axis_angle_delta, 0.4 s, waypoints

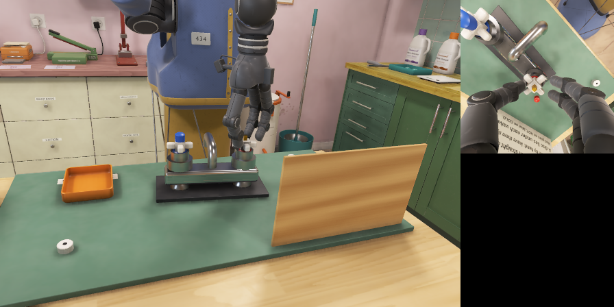R 705 -45 144, -2 3 -100, -66 75 4, 44, tips 0 -34 177, 15 33 178, -15 33 178. Base. Camera 1365 -271 410, -88 26 -41, 25 97 6

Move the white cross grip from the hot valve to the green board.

position: 0.0 0.1 -0.8; rotation: 0.54 -0.80 0.25 0.1; gripper: 4.5; thumb: 0.0 0.0 0.0; index: 0.0 0.0 0.0; middle: 0.0 0.1 0.0
base: 0.0 0.0 0.0
